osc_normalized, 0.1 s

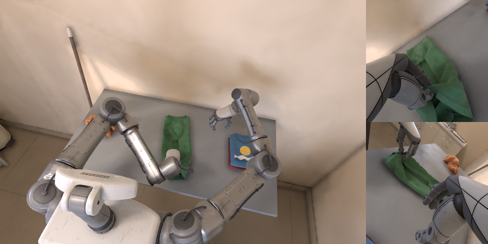R 686 -299 142, 0 0 -100, -26 97 0, 53, tips 13 16 134, 25 85 135, 7 86 135, -11 86 132. L 459 -109 65, 5 1 -100, -97 -22 -5, 0, tips 19 -51 131, 25 -64 137, 6 -57 135, -11 -52 131. Base. Camera -61 -253 1104, 60 13 -79, 22 -97 1

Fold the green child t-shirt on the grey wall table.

[0.000, 0.000, 0.000, 0.000, 0.000, 0.000, -0.03, 0.000, 0.000, 0.000, 0.000, 0.000, 0.000, 0.000, 0.000, 0.000, 0.000, 0.000, 0.000, -0.002, -0.002, -0.007, 0.000, 0.000, 0.000, 1.00, 0.000, 0.000, 0.000, 0.000, 0.000, 0.000, 0.000, 0.000, 0.000, 0.000, 0.000, 0.000, 0.000, 0.000, 0.000]
